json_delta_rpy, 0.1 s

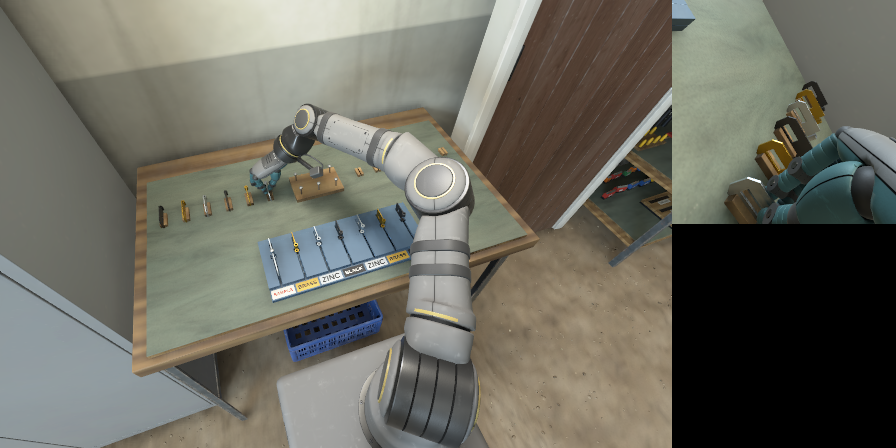R 599 111 40, 24 7 -97, -1 100 7, 0, tips 13 32 105, 21 44 106, 5 45 106. Base. Camera 11 134 623, 58 -20 -79, -32 -95 0

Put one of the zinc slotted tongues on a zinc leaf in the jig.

{"arm": {"position": {"x": 0.0, "y": 0.1, "z": 3.9}, "thumb": {"thumb_x": 0.5, "thumb_y": 3.0, "thumb_z": -1.2}, "index": {"index_x": -0.4, "index_y": -2.0, "index_z": -0.4}, "middle": {"middle_x": 0.1, "middle_y": -1.7, "middle_z": -0.8}}}
